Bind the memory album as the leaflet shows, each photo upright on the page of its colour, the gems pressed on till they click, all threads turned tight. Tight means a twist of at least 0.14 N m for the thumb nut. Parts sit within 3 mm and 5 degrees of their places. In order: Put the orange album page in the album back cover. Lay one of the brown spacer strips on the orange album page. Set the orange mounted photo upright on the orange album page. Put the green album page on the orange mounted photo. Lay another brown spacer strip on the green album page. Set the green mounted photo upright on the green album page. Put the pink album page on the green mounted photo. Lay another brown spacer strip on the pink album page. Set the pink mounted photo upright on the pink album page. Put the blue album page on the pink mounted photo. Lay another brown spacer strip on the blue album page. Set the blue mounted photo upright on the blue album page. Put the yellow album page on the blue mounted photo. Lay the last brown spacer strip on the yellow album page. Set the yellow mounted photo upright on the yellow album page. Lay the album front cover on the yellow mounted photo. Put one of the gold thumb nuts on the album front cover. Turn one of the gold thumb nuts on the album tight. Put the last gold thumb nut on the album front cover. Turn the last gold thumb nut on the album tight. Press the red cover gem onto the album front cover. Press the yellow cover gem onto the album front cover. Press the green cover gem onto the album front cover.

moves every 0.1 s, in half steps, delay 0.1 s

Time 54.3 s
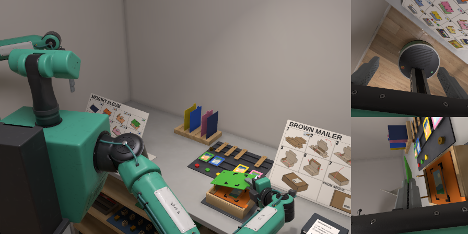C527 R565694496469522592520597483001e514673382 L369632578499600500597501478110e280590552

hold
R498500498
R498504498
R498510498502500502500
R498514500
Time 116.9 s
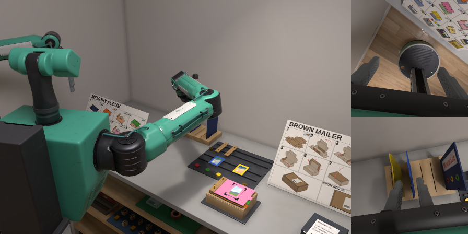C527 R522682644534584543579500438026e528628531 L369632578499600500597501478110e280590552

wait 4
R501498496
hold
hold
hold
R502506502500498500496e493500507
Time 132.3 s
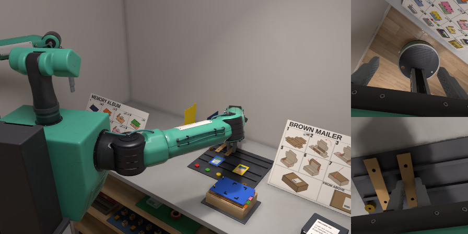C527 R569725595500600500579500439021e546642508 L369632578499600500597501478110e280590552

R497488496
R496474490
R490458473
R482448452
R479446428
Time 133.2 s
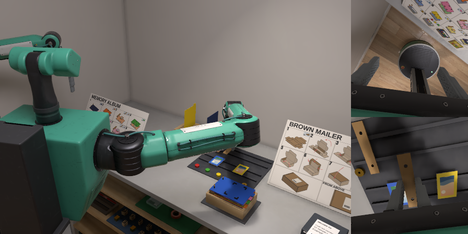C527 R563710575500600500579500439021e556633484 L369632578499600500597501478110e280590552

R469468396
R469472396
R471474395
R471478393
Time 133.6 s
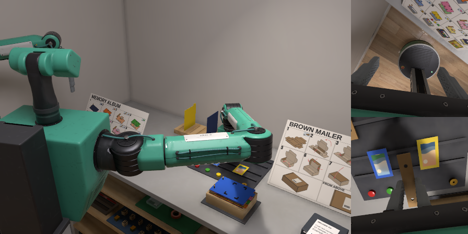C527 R557704554500600500579500439021e560635461 L369632578499600500597501478110e280590552

R471480391
R469484392
R469490392498500500500
R469498394e469532404
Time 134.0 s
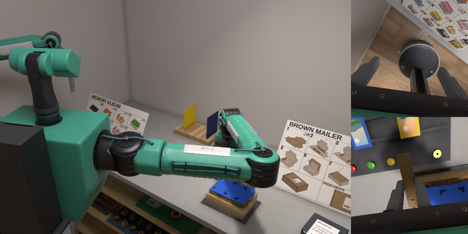C527 R551700531500600500579500439021e558639438 L369632578499600500597501478110e280590552

R472504399
R476512423
R483518446
R490516473
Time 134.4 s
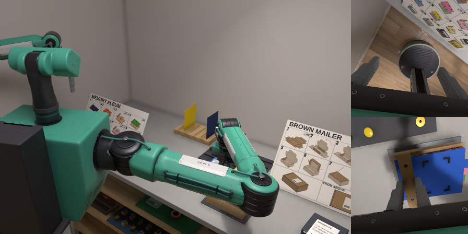C527 R546701511500600500579500439021e551646418 L369632578499600500597501478110e280590552

R496512490498500500500
hold
R498500498
hold
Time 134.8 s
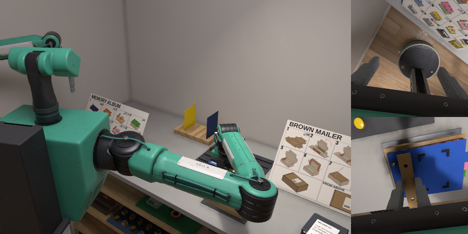C527 R545703507499600499579500439021e550646415 L369632578499600500597501478110e280590552

hold
hold
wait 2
R496498501
R491498506
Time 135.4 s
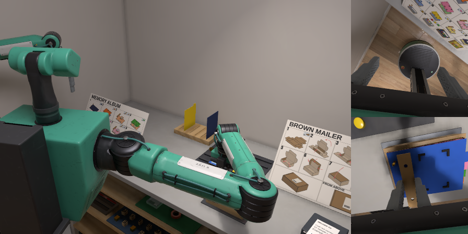C527 R545704507499600499579500439021e550646415 L369632578499600500597501478110e280590552

R483500511
R480502513
R482504513
R485504510500500500500
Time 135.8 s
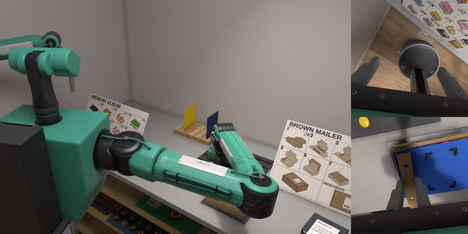C527 R542704510500600499579499439021e551645418 L369632578499600500597501478110e280590552

R491506506
R496508501
R500508498
R500508498
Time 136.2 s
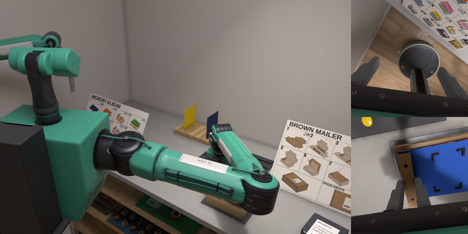C527 R540706511499600498579499439021e552644420 L369632578499600500597501478110e280590552

R498506500
R498502500
hold
hold
hold
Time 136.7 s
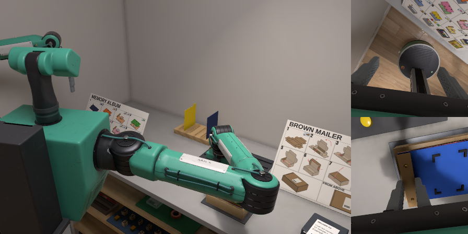C527 R541707511500600499579500439021e552644420 L369632578499600500597501478110e280590552

R498498498
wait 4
R498500498
R498502498
R498504498
R498504498
R498504498
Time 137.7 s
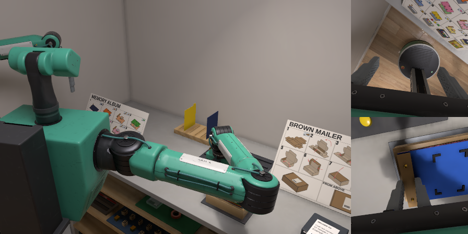C527 R540708511500600498579499439021e552644420 L369632578499600500597501478110e280590552

R498504498
hold
hold
hold
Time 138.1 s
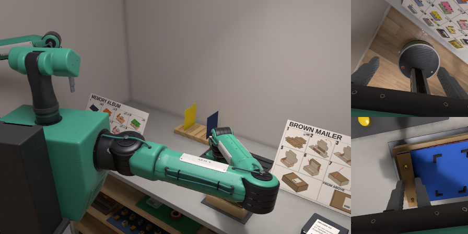C527 R540709511500600499579500439021e552644420 L369632578499600500597501478110e280590552

R498500498
hold
R500502498
R500502498500500498510
hold
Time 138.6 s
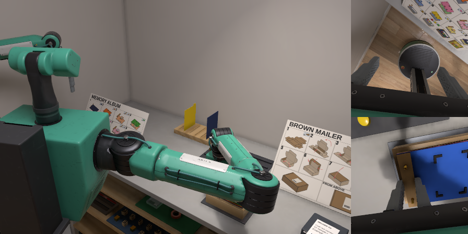C527 R541710511500600499579499439021e552644420 L369632578499600500597501478110e280590552

hold
hold
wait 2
R498488500500498500500
R498478502500496500540e501506508
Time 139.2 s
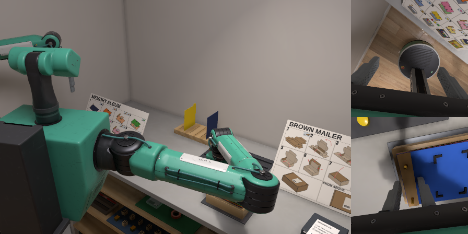C527 R540710511500600498579499439031e552644420 L369632578499600500597501478110e280590552

R499466516500486500540e508504523
R502458536500474500540
R504462562500456500535
R505470580500442500500
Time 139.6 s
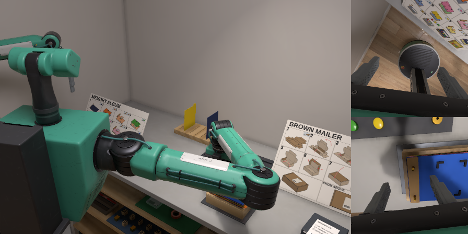C527 R541703517500600498587499451085e554644424 L369632578499600500597501478110e280590552

R505484592500436500500
R505494594500434500500
R505502596502432500500
R505510596502430500500
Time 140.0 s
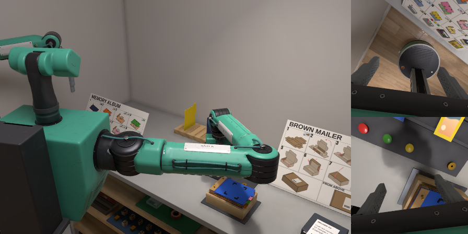C527 R542701537500600498600499497091e559638444 L369632578499600500597501477110e280590552

R509520594502432500500
R510528591502432500500e499484595
R514532589502432500500e494482592
R515536585502434500500
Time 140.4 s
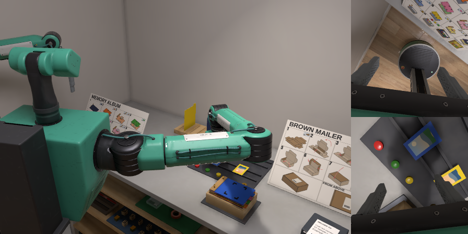C527 R544706557500600499588500547091e560634465 L369632578499600500597501478110e280590552

R513540571502442500500
R511540555502454500500
R507530531502472500500
R504520512502488500500
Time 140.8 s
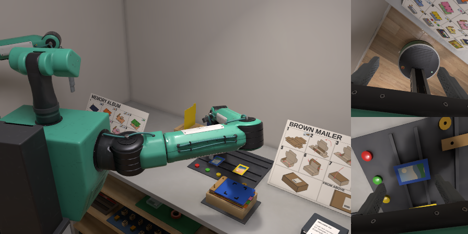C527 R547715572500600499564501577091e557634481 L369632578499600500597501478110e280590552

R502508502502496500500
hold
hold
R498498498
R498500498500500500496
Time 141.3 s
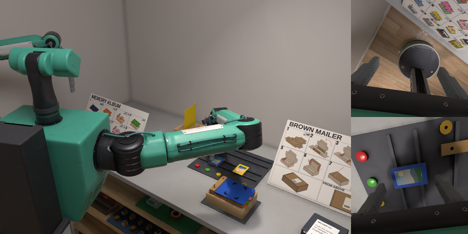C527 R547717572500600500561500579091e557635483 L369632578499600500597501478110e280590552

R498508498
R500516498
R500526498
R500532498
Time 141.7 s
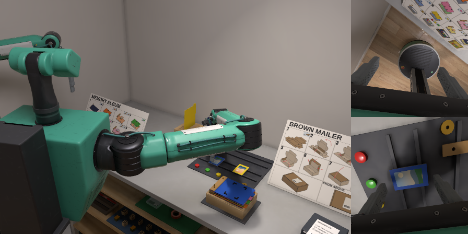C527 R547719572500600500561500579087e557636484 L369632578499600500597501478110e280590552

R498526498
R498514498
hold
hold
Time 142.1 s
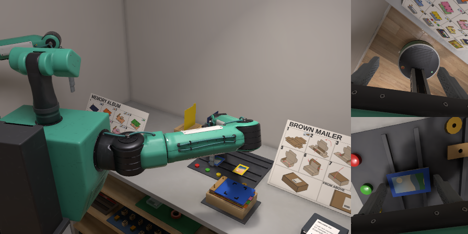C527 R547725572500600500561500579087e556637485 L369632578499600500597501478110e280590552

R500498498500500498479
hold
hold
hold
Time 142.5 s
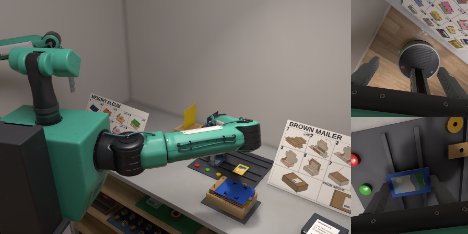C527 R548725572501600500561500579075e556637485 L369632578499600500597501478110e280590552

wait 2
R498488498500502500500
R497476496500506500500
R499464492502520500500
R499456484500536500500
R501454469500554502500e505482471
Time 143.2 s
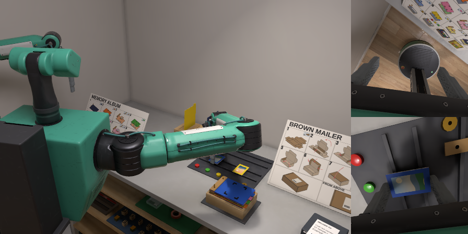C527 R548721572501600500566500575075e557636483 L369632578499600500597501478110e280590552

R504456459500568502500
R506456446500574500500
R506456436498576500500
R506458426498576500500
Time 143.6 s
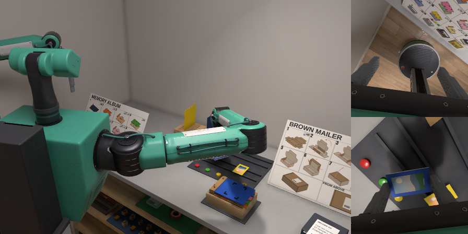C527 R549712564500600500593500537075e559634473 L369632578499600500597501478110e280590552

R505460418498576500500
R508462410498576500500
R509464403498576500500
R508470399500576500500
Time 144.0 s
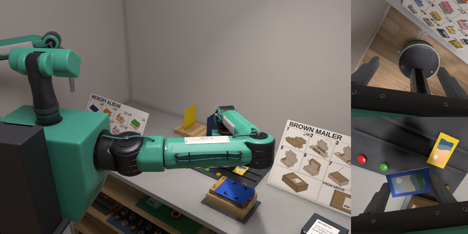C527 R551703547500600499598500481075e560636455 L369632578499600500597501478110e280590552

R506476400500576500500
R507482404498576500500
R506486412498576500500
R506492420498576500500e475528429
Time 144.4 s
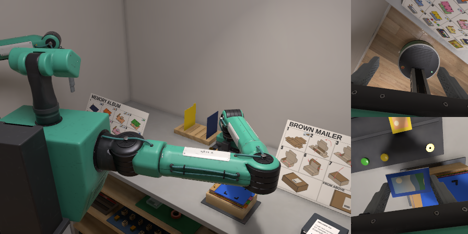C527 R553698526500600500573500431075e557641433 L369632578499600500597501478110e280590552

R505498428498576500500e474532439
R504502439500576500500e475524447
R503506445500576500500e476516453
R503508453498576500500
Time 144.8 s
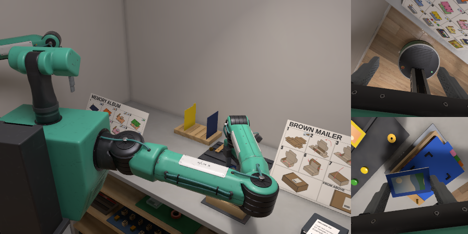C527 R555697511500600499524499403075e551647418 L369632578499600500597501478110e280589552

R502510463500576500500
R501514469500574500500
R500516476500570500500e489508480
R499522482500556500500e492508489
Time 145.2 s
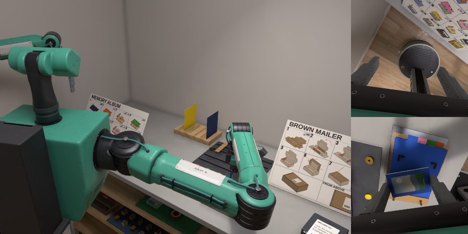C527 R556700502499600499468499405075e547649410 L369632578499600500597501478110e280590552

R498528488500540500500e495506495
R499524494500522500500e497502496
R499518496500508500500
R498508498
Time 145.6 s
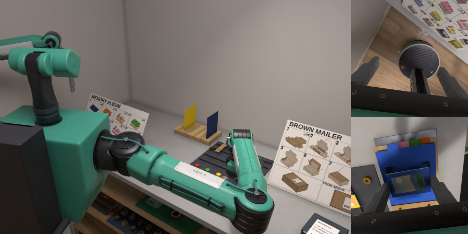C527 R556706500499600499440498420075e545650408 L369632578499600500597501477110e280590552

hold
R498498498500500500500
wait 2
R498500500
R496502501
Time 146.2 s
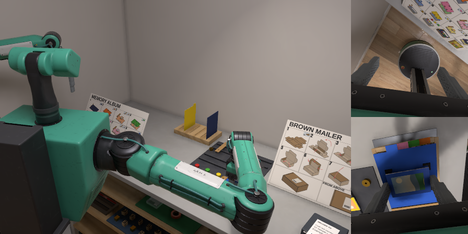C527 R556707500499600499440498420075e545650408 L369632578499600500597501478110e280590552

R496504499500502500500
R497506496
R498506498
R498504498498500500500
